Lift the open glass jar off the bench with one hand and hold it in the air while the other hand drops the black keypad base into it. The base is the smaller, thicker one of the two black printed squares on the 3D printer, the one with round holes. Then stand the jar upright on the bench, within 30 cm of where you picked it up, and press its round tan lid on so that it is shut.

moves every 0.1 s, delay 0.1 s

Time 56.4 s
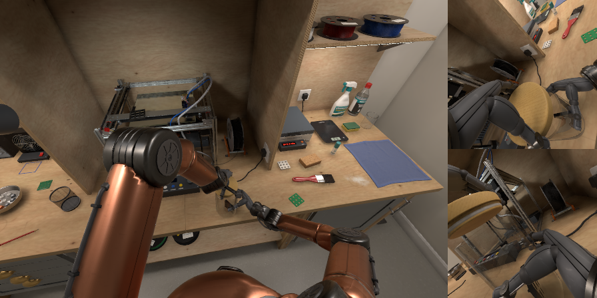C545 R507693363400505496495498600080t515481599i519586605m505585606r490585603e592645296 L504668361501600500472500404081t513517600i518408602m503410605r490414603e471557304

L502500500i498513503r500503501
hold
hold
L499501500
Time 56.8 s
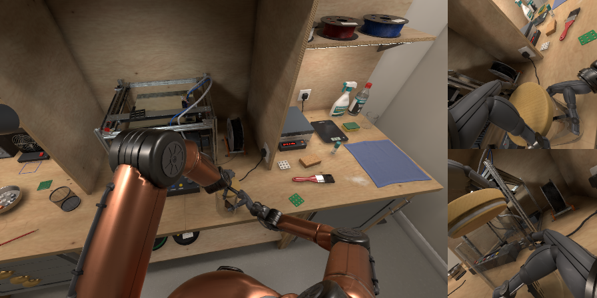C545 R507693363400505496496498600080t515481599i519586605m505585606r490585603e592645296 L506668361501600500470501405081t513517600i518408602m503410605r490414603e472558304

L498502500501500499500
L498504500
L497505499501500499500
L498507500
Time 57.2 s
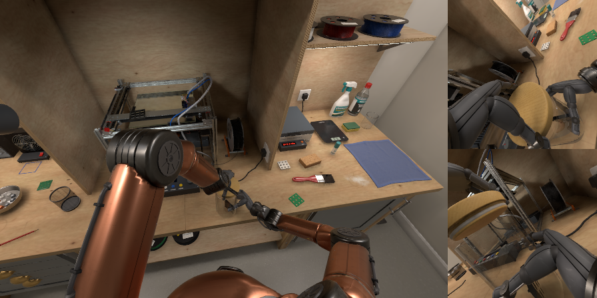C545 R507693363400505496496498600080t515481599i519586605m505585606r490585603e592645296 L506669361501600501470502404081t513517600i517409602m503410605r489414603e470559305

L498508500
L499506500
L500504499i500511504m501510502
Rt494524505i499476503m500485500 L500502500
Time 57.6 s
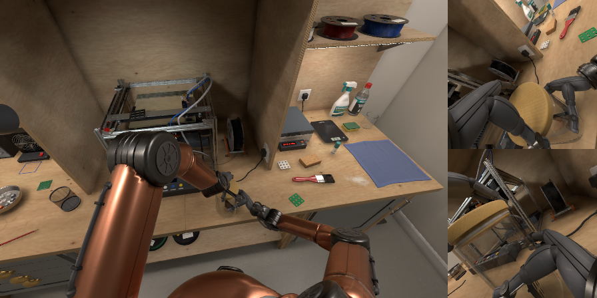C545 R507693363400505496495498600080t515481599i519586605m505585606r490585603e592645296 L505673361502600502470502405081t513517600i517409602m503410605r489414603e468562307

hold
hold
hold
L500501500
L500503500
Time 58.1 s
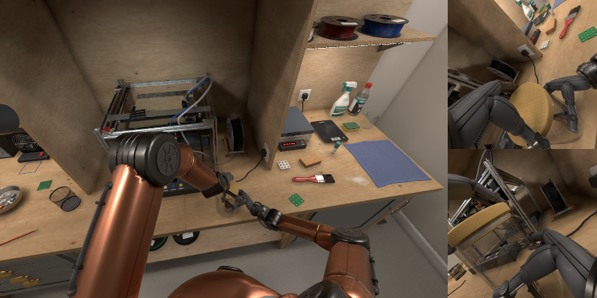C545 R507693363400505496496498600080t515481599i519586605m504585606r490585603e592645296 L505673361502600502470502405081t513517600i518407602m503411606r489414603e468562307

L500506500
L500509499
L500513499
L500516499
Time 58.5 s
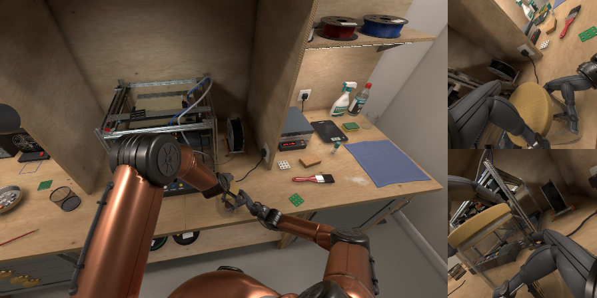C545 R508693364400505496496498600080t515481599i519586605m504585606r490585603e592645297 L505674362502600503471503404081t513518599i518408602m504412606r489414603e468564308

L499517499t500486504i499509502m500505500r500499499
L499518499
hold
hold
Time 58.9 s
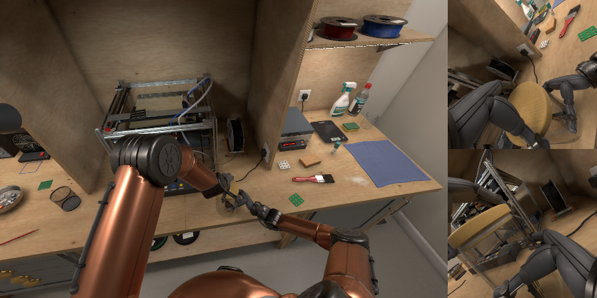C545 R508693364400505496496498600080t515481599i519586605m504586606r490585603e592645298 L505675362502600502470502405081t513517599i518407601m503410605r489412602e469564309

Lr500502500
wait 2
L500514501i500510504r501503501
L500512501
L500507501
L500503501
L500500501
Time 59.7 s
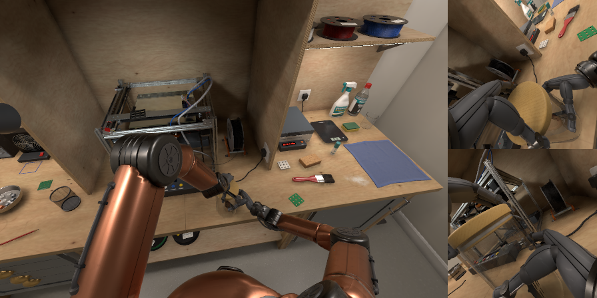C545 R508693364400505496496498600080t515481599i519586605m504585606r490585603e592645297 L505674361502600501470502405081t513516600i518405601m503410605r489413602e469563308

L500498501
L500498501
L501498501
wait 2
R500503499t497513504i499488503m500492501r500497501 Lt500494502i499506502m500504500r500501500
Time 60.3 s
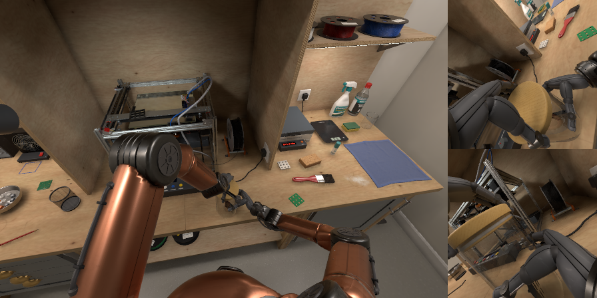C545 R508693363400505496495498600080t515481599i519586605m504585606r490585603e592645296 L505674360502600501470502405081t514515600i518405601m503409605r489412602e469563307

Rt501500500i500499500m500499500r500500501 Lt500499500i500500501m500500501r500500501
Rt500498499i500501500m500502500r500502500 Lt498502499i500498499m500498499r500498500
Rt499496497i500502499m500504499r500504498 Lt501504498i500497498m500496498r500496499
Rt499493494i499510494m500510495r500511494 L500499500t502508495i500493493m500485489r500486492
R499501499t497488488i498519485m499517489r500519489 Lt502511492i499491491m500487491
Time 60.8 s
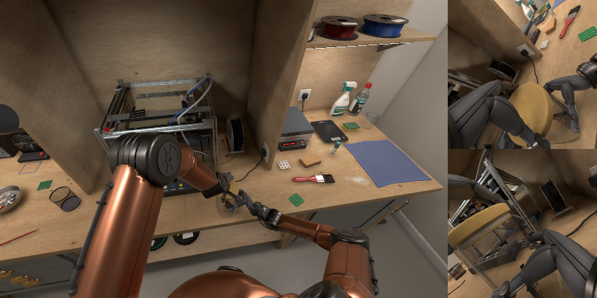C545 R508694363400505496495498600080t516476596i520592603m504591605r490590602e592645296 L505673361502600502470503405081t514520598i518400599m503403602r489406600e468563307

Rt496491488i498520483m499514491r500515491 Lt498510491i499491492r501491494
Rt497495494i499510490m499511492 Lt497505495i499498498r500494495
Rt499499498i500502498r499505496 Lt499501499
Rt500500501i500498503 Lt500498502i500503502
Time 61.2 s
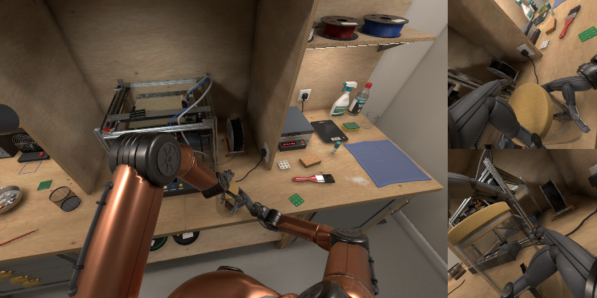C545 R507694363400506496496498600080t512469588i518609590m503606594r490606592e592645296 L505673361502600502470503405081t512529591i517393593m503394595r489395593e468563307

R503500500 L500498500
R508500500r500501499 L500494500t500499501
R515500500 L498488498m500501500
R524499500t500502502 L495481494
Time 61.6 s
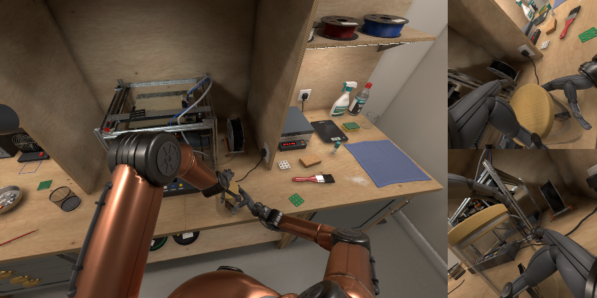C545 R510694363400506496496498600080t512469589i518607592m503607593r489608590e593645296 L505672361502600502470502405081t513527593i517395594m503394595r489394592e469562307

R532499501 L489477490
R537500501t500502502 L481475484
R537500501 L476476480
R531500500 L475480478e470479486
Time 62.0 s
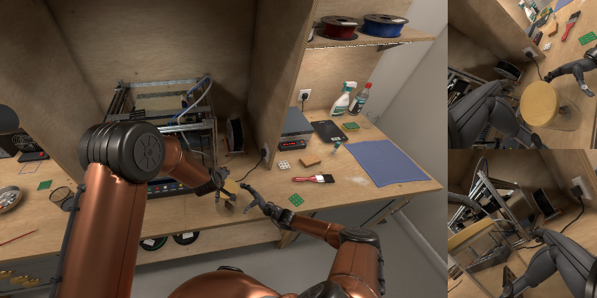C545 R526694364400506496496498600080t512471591i518607592m503607593r489608590e598640295 L498661354502600502470503405081t513527593i518395594m503395595r489394592e461550300

R522500500 L478486481e474485488
R513500500 L483491487e483490491
R506500500 L491495493
L497497497
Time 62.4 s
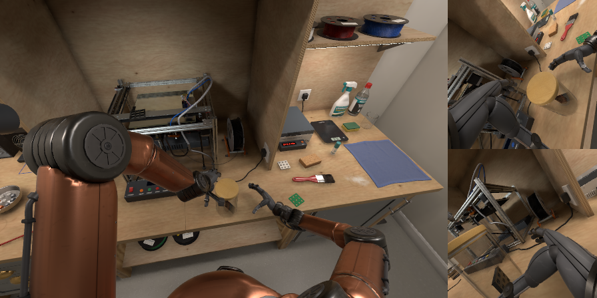C545 R532694364400506496496498600080t512471591i518607592m503607593r489608590e599638295 L491656348502600502470503405081t513527593i518395594m503395595r489394592e454546297

hold
hold
hold
hold
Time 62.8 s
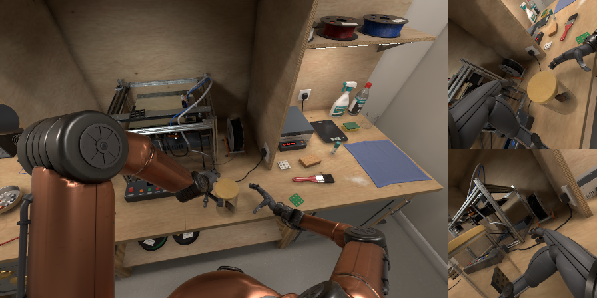C545 R533694364400506496496498600080t512471591i518607592m503607593r489608590e599638295 L490656348502600502470502405081t513527593i518395594m503395595r489394592e453545296

hold
hold
hold
hold
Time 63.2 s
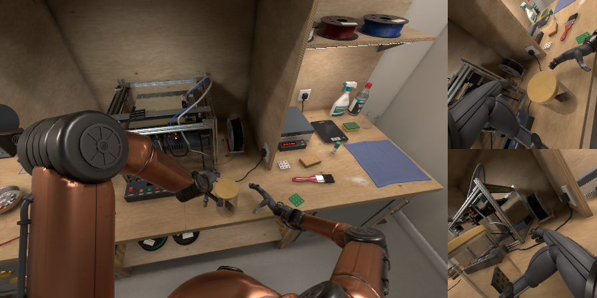C545 R532694364400506496496498600080t512471591i518607592m503607593r489608590e599638295 L490656348502600502470502405081t513527593i518395594m503395595r489394592e453545296

done
